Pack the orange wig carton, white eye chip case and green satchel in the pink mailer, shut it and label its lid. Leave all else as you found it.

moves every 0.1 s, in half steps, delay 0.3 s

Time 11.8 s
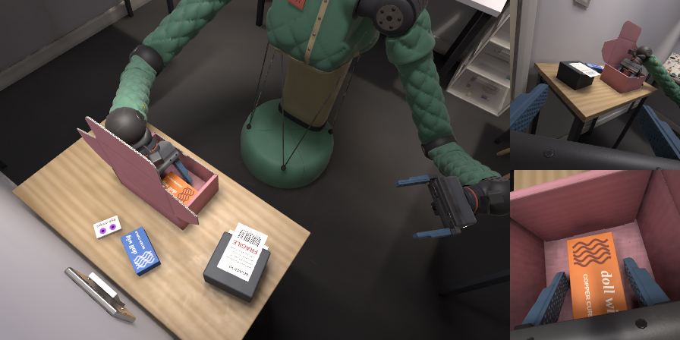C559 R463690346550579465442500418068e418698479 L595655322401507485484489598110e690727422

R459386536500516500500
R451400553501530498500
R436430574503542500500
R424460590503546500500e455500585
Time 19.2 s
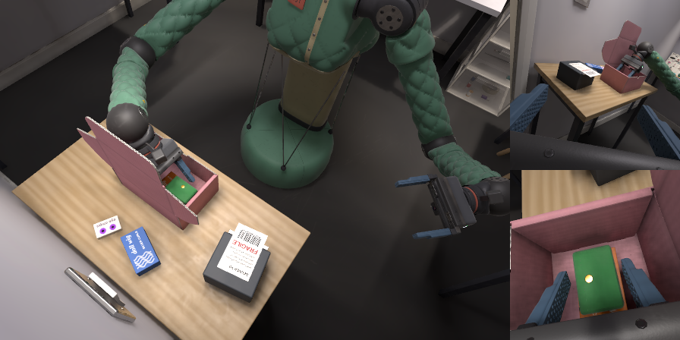C559 R466686344550579464442500418063e409685479 L595655322401507485484489598110e690727422

Re470432501
Re480448499
hold
hold
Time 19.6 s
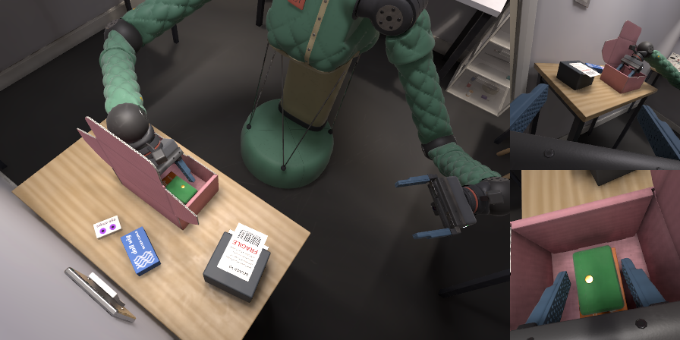C559 R466686344550579464442500418063e401671481 L595655322401507485484489598110e690727422

hold
hold
R496468505
R491436508
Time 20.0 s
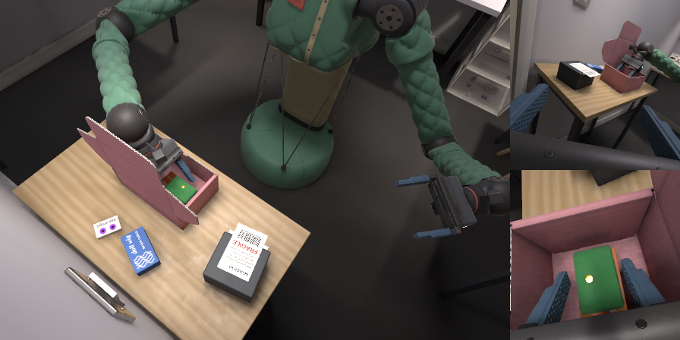C559 R466686344550579464442500418063e400667481 L595655322401507485484489598110e690727422

R479404522501500498500
R466394537501502496500
R451386555502502491500
R445396569506504487537
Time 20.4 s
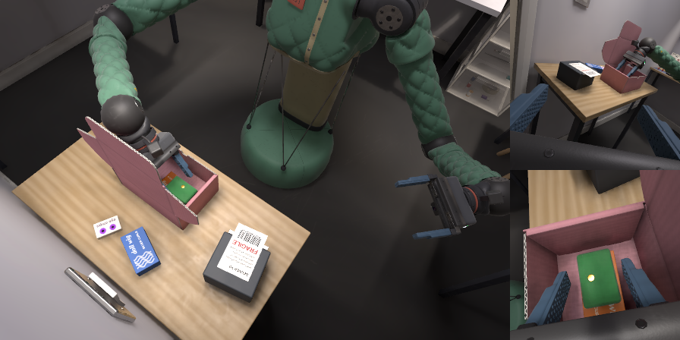C559 R463673347551579465442501419063e398663481 L595655322401507485484489598110e690727422

R441400573507504485500
R438404571504504485500
R432402566502504486500
R427406562500504487500
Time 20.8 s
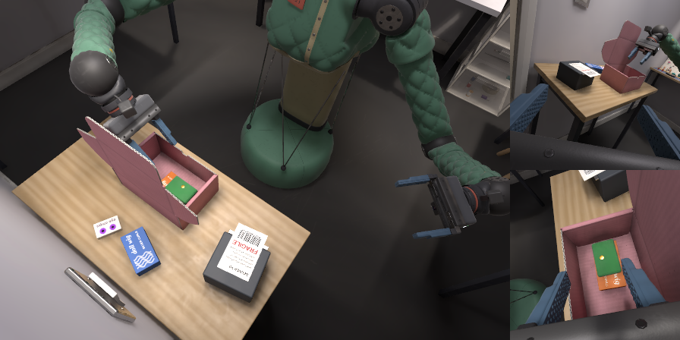C559 R452652360556575466440508420095e392655491 L595655322401507485484489598110e690727422

R421408554499502489500
R415412546496502489500
R405416535492504488500
R399426525489504491500
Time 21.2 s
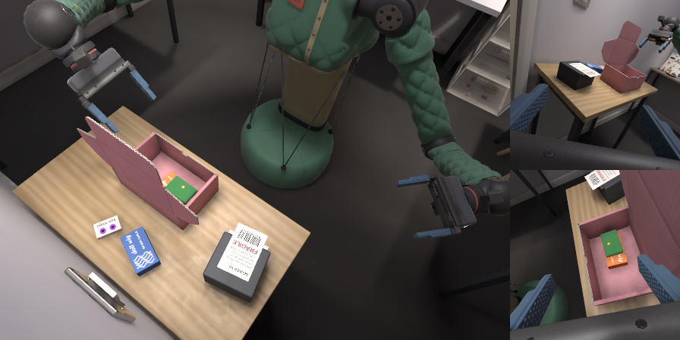C559 R437633371562570464439513422100e387649502 L595655322401507485484489598110e690727422

R384438505485504493500
R382458482480504496500e501492493
R394496453477504499500e508504472
R410528430477504502500e516520456
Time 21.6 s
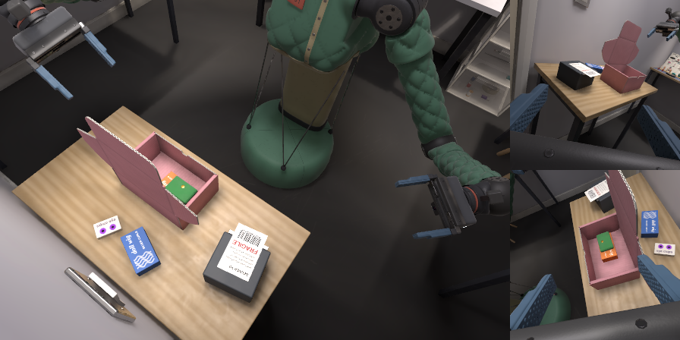C559 R418620375564564458438511422100e384646508 L595655322401507485484489598110e690727422

R437562413481502505500e523532441
R465582411485502506500e526536438
R494598411492502506500
R513602417495504506500
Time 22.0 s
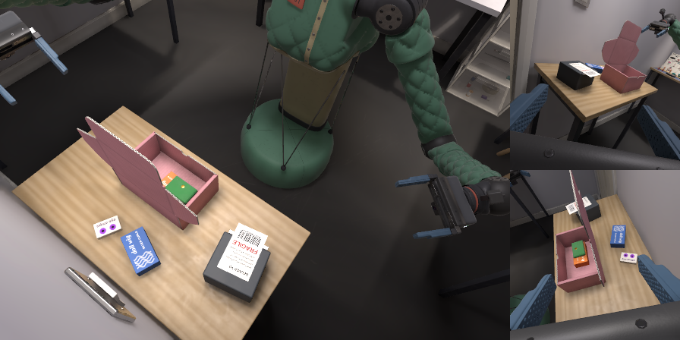C559 R398626360563556447436499423100e386648502 L595655322401507485484489598110e690727422

R526604425500504506500
R535606430503504505500
R545604434506502505500
R551606439507502504500
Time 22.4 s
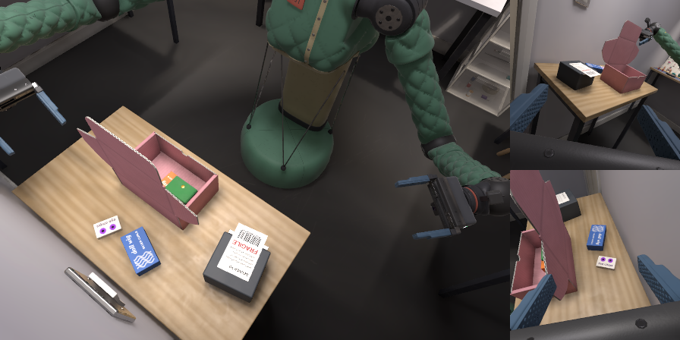C559 R400644345561557445435495424100e392655492 L595655322401507485484489598110e690727422

R556602445510504503500
R557598451510504503500
R549588460509502502500
R541580467
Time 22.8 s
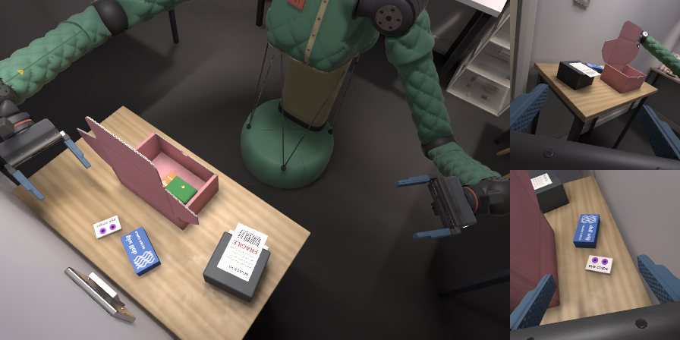C559 R411669330558562447434498425100e398662482 L595655322401507485484489598110e690727422

R531566476
R521552484
R512528492
hold
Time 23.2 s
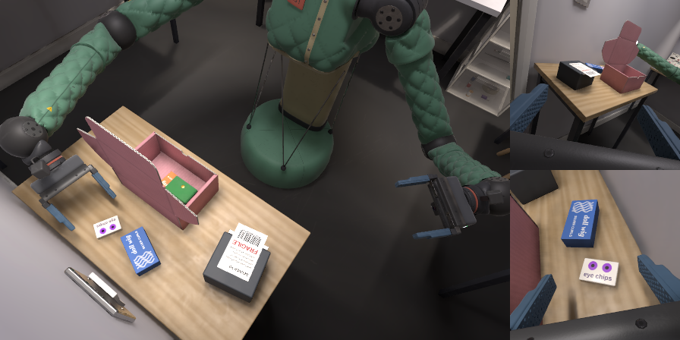C559 R419683324558564449434500425100e403668476 L595655322401507485484489598110e690727422

R499496504
R499496504
R500498503
R505508497500502500500
